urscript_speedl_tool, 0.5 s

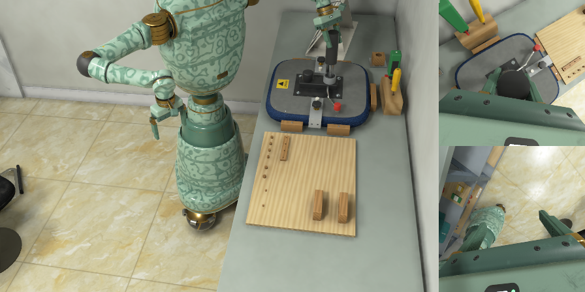R -251 1164 1433, 0 100 1, -78 0 -62, 110. L 410 1081 1844, 28 87 -40, -82 0 -57, 46. Base. Camera 1367, -4 66 75, 100 6 0

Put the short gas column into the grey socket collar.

speedl(in_tool([0.000, 0.000, 0.000, 0.00, 0.00, 0.00]), a=5) # right
rq_move(0) # right
speedl(in_tool([-0.018, 0.001, 0.032, 0.00, 0.00, 0.00]), a=5) # left
rq_move(173) # left
set_base([0.000, 0.000, 0.000])
